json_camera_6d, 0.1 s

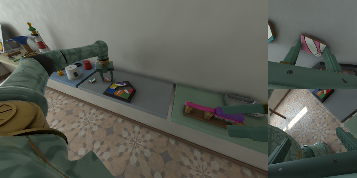R 231 70 229, -75 18 64, 62 -18 77, 110. L -187 -74 687, -1 74 68, 99 -9 11, 53. Camera 436, 0 -73 -68
{"right": {"position": [0.231, 0.070, 0.229], "rotation": [-0.249, -0.968, -0.021, 0.617, -0.175, 0.767], "gripper": 0.110}, "left": {"position": [-0.187, -0.074, 0.687], "rotation": [-0.136, -0.670, 0.730, 0.991, -0.086, 0.105], "gripper": 0.053}}

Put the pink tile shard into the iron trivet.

{"right": {"position": [0.231, 0.070, 0.229], "rotation": [-0.249, -0.968, -0.022, 0.617, -0.176, 0.767], "gripper": 0.110}, "left": {"position": [-0.185, -0.086, 0.674], "rotation": [-0.075, -0.678, 0.732, 0.997, -0.049, 0.057], "gripper": 0.048}}
